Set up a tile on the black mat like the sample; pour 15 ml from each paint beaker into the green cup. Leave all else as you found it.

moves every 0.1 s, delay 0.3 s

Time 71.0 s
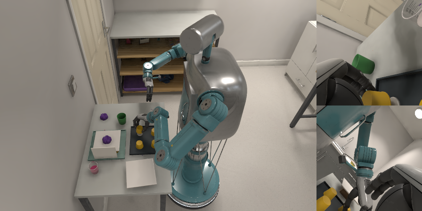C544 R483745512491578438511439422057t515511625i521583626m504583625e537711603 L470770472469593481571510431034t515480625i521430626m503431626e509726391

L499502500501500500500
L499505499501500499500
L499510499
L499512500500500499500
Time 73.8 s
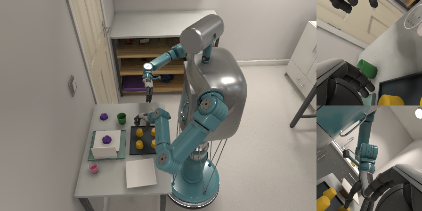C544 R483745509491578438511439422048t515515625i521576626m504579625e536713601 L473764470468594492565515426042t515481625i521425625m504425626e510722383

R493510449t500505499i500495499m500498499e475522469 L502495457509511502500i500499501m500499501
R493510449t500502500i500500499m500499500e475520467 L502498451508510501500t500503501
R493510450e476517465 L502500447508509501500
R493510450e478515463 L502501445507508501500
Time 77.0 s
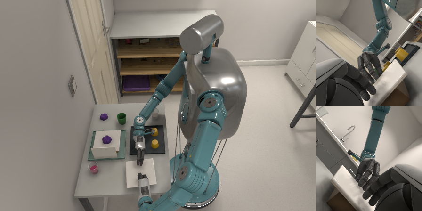C544 R473772415491577437511438422027t516525625i521569626m504568625e507734523 L477772385475578558510561422026t515474625i521433626m504433626e529694351

Ri500494500m500495500 Lt500492498i500503499m500502499
R500500500i500499500m500495500 Lt501486497i499505498m500503498
Ri500500499m500495500 Lt501483496i499508498m500504498
Rt500505499i500495498m500499499 Lt501485496i499509497m500504498
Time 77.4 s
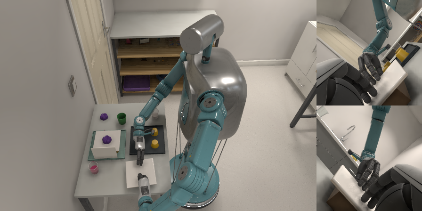C544 R473771415491577437511438422023t515524625i521563626m504562625e507734523 L477771385475578558510562422024t515475625i521436625m504437626e529694351

Rt501510498i500492498m500498499
Rt501511498
Ri499492498m500498499
Rt501511498m500498499
Rt501512497i499491497
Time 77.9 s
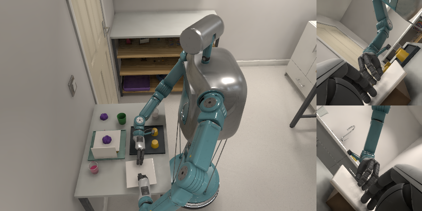C544 R473771415491577437511438423020t515525625i522561626m504559625e507734523 L477771385475577558510562422020t515472624i521437625m504438625e529694351

R500498500 L499498501
R500495500501501500500t501514497i500490497m500497499e493496505 L499495501
R500491502t501515497i500489497e488493511 L500491504
R501489507e488493516 L501489508
R502488515e490495523 L502488515
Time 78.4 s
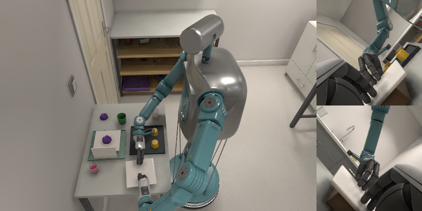C544 R473771415492577437510438423020t515525625i521560626m504559625e507734524 L477771385475577558510562422020t515472624i520437625m504438625e529694351

R504488522501501500500e491496531 L502488523499501500500
R505491531e493496539 L502491532
R506494538500501500500 L503494538499502500500
R507497542500502500500 L503497542499502500500
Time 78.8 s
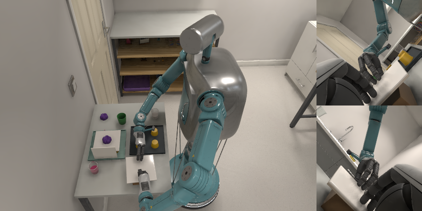C544 R474766420491577437510438422019t515524625i522559626m504558625e504732530 L477766390475577558510562422019t515472625i520438625m504438625e532691349

R507499543501502500500 L504499543499502500500
R507500543501502500500 L505500544499502499500
R506500543 L504500544499502499500
R506502544501501500500 L504501544499502500500
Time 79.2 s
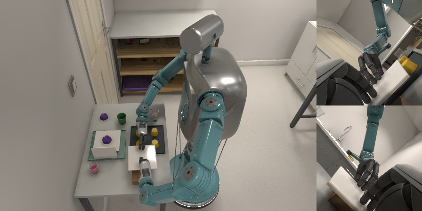C544 R476764436489577437507437422019t515524625i522558626m504558624e503732548 L479764406476577559508562422020t515472625i521438624m504438625e533689348

R506503543501502500500 L504503544499502500500
R506505542501502500500 L504505543499502500500e483508510
R506506541501502500500 L504505541e483509511
R505507535t501517496i499492497m501500500 L503506536499501500500
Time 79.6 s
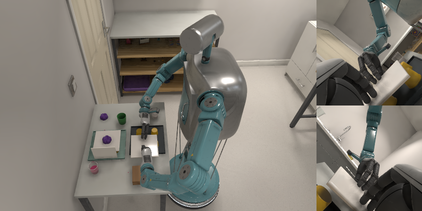C544 R478764455488577437505438422019t515524625i522558626m504557624e510732565 L480765425479577559506562422020t515473625i520438624m504438625e529691350

R504507529501501500500 L503506529499501500500
R503505520 L502504520499501500500
R502503512 L501502512t500485496i500506499m500502500
R501501505 L500501506
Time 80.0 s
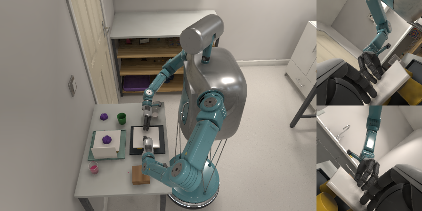C544 R480767471486577438503438422019t515524625i522558626m504557624e520731578 L482767441480577560504562421020t515473625i520439624m504438625e523695354

R500501501
hold
hold
R500502499 L500502500
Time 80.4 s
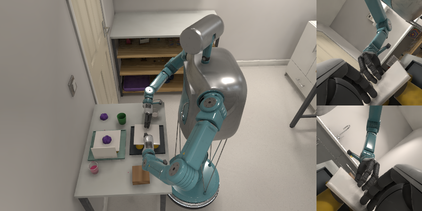C544 R481768476486577438503438422019t515524625i521558625m505558624e524730581 L482768446480577560503562421020t515473625i521439625m504438625e521698356

R500504499 L500504500
R500506499 L500506500
R500507499 L500507500
R500508499 L500508500499500500500
R500507499 L500507499
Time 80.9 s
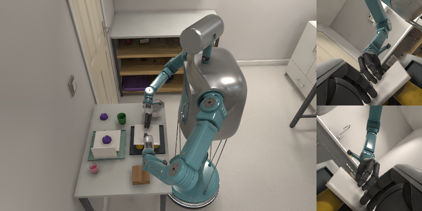C544 R481768476486577438503438422019t515524625i521558625m505558624e525731581 L482769446480577560503562422020t515473625i521439625m504438625e521698356

R500506499m500498499 L500505500
Rt501513497i499494498 L499503500t500489497i500505498m500501499
R500504499t500504499i500498499m499500500 Lt500496500i500502500m500501500
R499504500t500499500i501500500m500502501 L500503499t500501500i500499500m500499500
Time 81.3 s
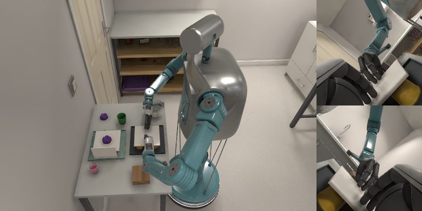C544 R481771476486577438503437422018t515524625i521558625m505557624e526732580 L482771445480577561503562422019t515473625i520439625m504440625e520700357

Rt500498500i500501500m500503501 L500503498t500501500m500498500
R500504501t500498500i500502500m501503500 Lt500502499i500498500m500497500
Rt500497500i500502500m500503500 Lt500502499i500497500m500497500
Rt500495500i500507500m500508500 Lt500505499i500494500m500492500
Rt500494500i500515500m500512501 Lt500505500i500490500m500491500
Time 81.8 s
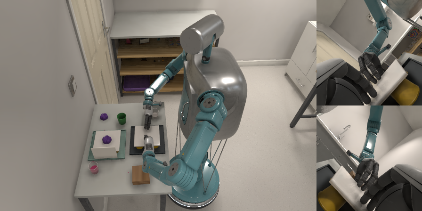C544 R481771476486577438503437422021t515523625i522559626m505558625e526732580 L482772445480577561503562422022t515475625i520437625m504439624e520700357

Rt500498499i500515499m500511500 Lt500503500i501490500
Rt500502499i500509499m500507500 Li501495501m500496501
Ri500501500 L500500499i501500500
Rt500502500i500497501m499501501 L500500498i500502500
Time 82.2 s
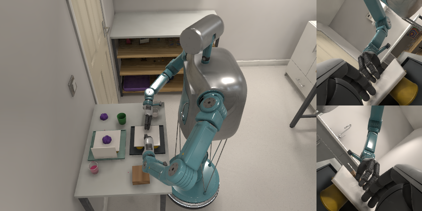C544 R481772476486577438503438422033t515518625i521567626m505566625e526732580 L482772445480578560503561421033t515479624i520431625m504431624e520700357

hold
Ri500498500
hold
hold
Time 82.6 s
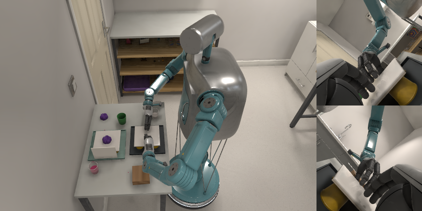C544 R481772476486578439503438421039t515520624i521575625m505573625e526732580 L482772445480578560503561421038t515480624i521427625m504427625e520700357

R500499502 L500499497
R500497505 L500497494
R500494510e501493509 L500494490
R499491514t500498500i500503500m500503500e501491513 L500490486t500503500i500497500m500496500
R497486518500501500500t500492500i500509500m500508500e501487516 L500483481t500509500i500491500m500491500
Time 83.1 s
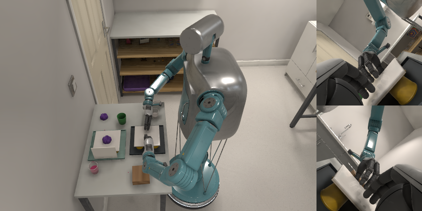C544 R481772477486578439503438421038t515520624i521573625m504573626e526732580 L482772444480578560503561421038t515480624i521427625m504427625e521700357

R494481519501502500500t500487500i500514500m500513500 L500476478t500509500i500490500m500491500
R485479517504505500500t500486500i500514500m500514500 L500468475i500493500
R477481515507508499500 L499463474
R469486512509510499500 L498462474
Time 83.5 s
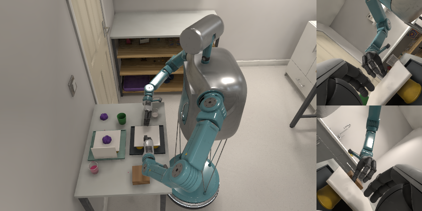C544 R480767483485578439502439421047t515516624i521578626m504578626e526728585 L482766437480578560503561421049t515485624i521422625m504421626e523695354

R463490510511512499500i500501500 L497465476
R459492509512513498500 L498474482
R458493509512514498500 L498484489
R458496510512515498500 L499493495
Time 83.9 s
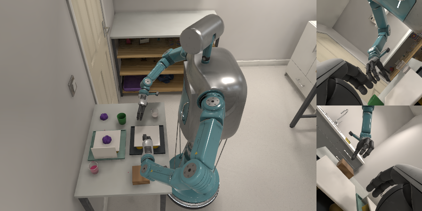C544 R469760489479584450492448415070t515505624i521590626m504590626e520719591 L482751426480578559503561421057t515489624i521417625m504418626e532684347

R458498510512515498500
R457499510512515499500
R457500509512514499500 L500500500
R458503509512514499500
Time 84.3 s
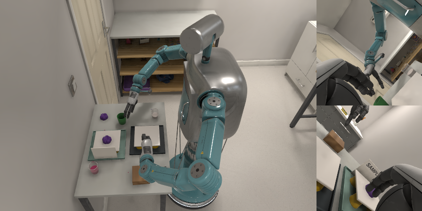C544 R449758495473593474470466411071t515504624i521590626m504590626e508711588 L481745422480578559503561421057t515489624i521417625m504418626e538681345

R458505509512514499500
R459509508512514499500
R460511508512514499500
R464512507511513499500
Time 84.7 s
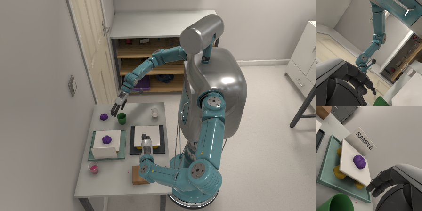C544 R433759499471595493454480414071t515504624i521590626m504590626e502712581 L481745422480578560503561421057t515489624i521417625m504418626e538681345

R468512506510511499500
R477510505508508499500
R486506503505505500500
R494503501
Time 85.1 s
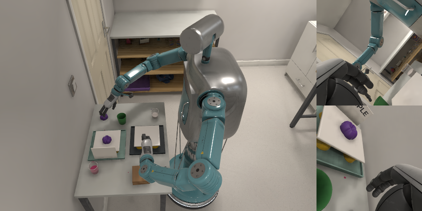C544 R417764503474595515437495422071t515504624i521590626m504590626e494713569 L481745422480578560503561421057t515489624i521417625m504418625e538681345

R498501500
hold
hold
hold
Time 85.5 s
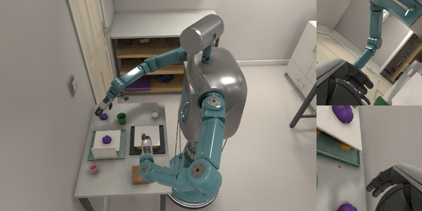C544 R411766504475594522433500426071t515504624i521590626m504590626e490712561 L481745422480578560503561421057t515489624i521417625m504418625e538681345

hold
hold
hold
L500500501
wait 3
R498505502501500500500 L495501498500498499500t500505500i500495500m500495500
R496511503 L489502496501496497500m500494500
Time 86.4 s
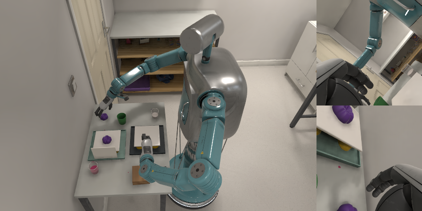C544 R411766504475594522433500426071t515504624i521590626m504590626e490712561 L481745422480578560503561421057t515489624i521417625m504418625e537681345

R495518504 L480504493502492495500t500505500
R494522506 L472507490503489493500
R494523506 L466509488504486491500e483503506
R494520505t500503500i500498500m500497500 L463509487504484491500
R495515504t500505500i500496500m500495500 L462509487503484491500
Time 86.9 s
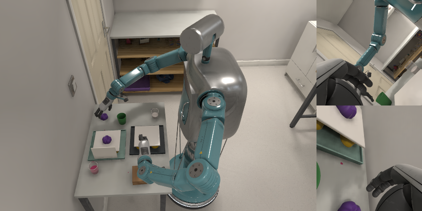C544 R410770505475594523433500426071t515504624i521590626m504590626e490713560 L477746421480578560510562422066t515493624i521413625m504412626e536681346

R498509503t500505500i500496500 L463509487503484490500
R499504501t500505500i500496500m500495500 L465508488504485491500
R500502501t500504500i500495500m500495500 L468507489503486492500
Rt500504500i500495500m500495500 L477505492502490494500
